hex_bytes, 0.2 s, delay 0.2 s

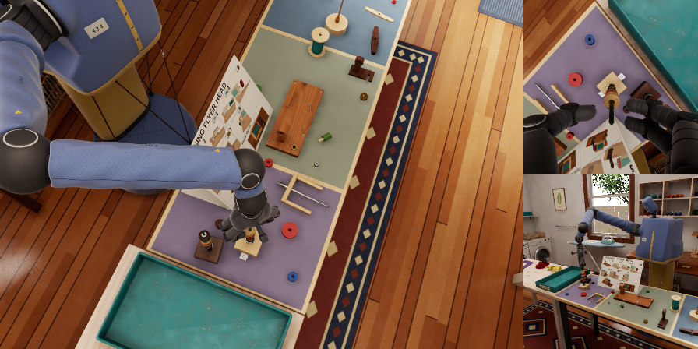R 9 1217 314, 1 100 0, -92 1 -39, 42, tips 0 -33 159, 15 32 160, -15 32 160. Base. Camera 1430, 3 93 36, 100 -3 0

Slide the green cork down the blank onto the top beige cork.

6A176D7617E87F6678B89800800800800800800800800800800800800
